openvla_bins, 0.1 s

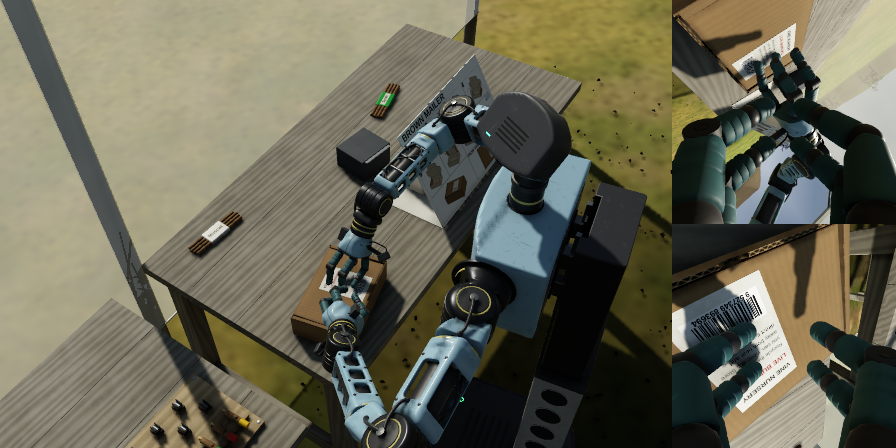R 16 140 1744, -33 88 33, -56 9 -82, 41, tips 19 -29 131, 19 28 131, -19 28 131, -19 -27 131. L 19 169 1595, 4 -37 93, -78 -60 -20, 13, tips 18 15 131, 19 -15 131, -19 -14 131, -19 14 131. Base. Camera 1495, -6 -66 -75

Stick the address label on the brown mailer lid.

123 127 129 128 128 128 103 128 128 128 128 128 128 128 128 128 128 127 128 128 128 128 128 128 128 30 128 128 128 128 128 128 128 128 128 128 128 128 128 128 128
